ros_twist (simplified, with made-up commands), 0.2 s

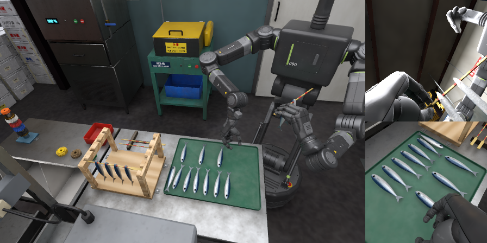R 515 -120 90, 3 58 -82, 57 -68 -46, 17, tips 15 24 124, 15 69 126, 6 44 74, -10 40 66, -21 39 59. L 455 23 330, -40 -90 -17, 20 9 -97, 0, tips 15 -39 124, 21 -54 125, 4 -51 125, -12 -49 121, -28 -49 109. Base. Camera 1167 105 876, -57 -46 -68, -58 81 -7

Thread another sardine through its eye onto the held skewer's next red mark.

right_twist: {linear: {x: 0.054, y: -0.096, z: -0.073}, angular: {x: -0.75, y: -0.46, z: -0.65}}
right_gripper: {position: 0.018}
right_thumb: {thumb_x: 0.000, thumb_y: 0.000, thumb_z: 0.000}
right_index: {index_x: 0.000, index_y: 0.000, index_z: 0.000}
right_middle: {middle_x: 0.000, middle_y: 0.000, middle_z: 0.000}
right_ring: {ring_x: 0.000, ring_y: 0.000, ring_z: 0.000}
right_little: {little_x: 0.000, little_y: 0.000, little_z: 0.000}
left_twist: {linear: {x: 0.000, y: 0.000, z: 0.000}, angular: {x: 0.00, y: 0.00, z: 0.00}}
left_gripper: {position: 0.000}
left_thumb: {thumb_x: 0.000, thumb_y: 0.000, thumb_z: 0.000}
left_index: {index_x: 0.000, index_y: 0.000, index_z: 0.000}
left_middle: {middle_x: 0.000, middle_y: 0.000, middle_z: 0.000}
left_ring: {ring_x: 0.000, ring_y: 0.000, ring_z: 0.000}
left_little: {little_x: 0.000, little_y: 0.000, little_z: 0.000}
cmd_vel: {linear: {x: 0.000, y: 0.000}, angular: {z: 0.00}}
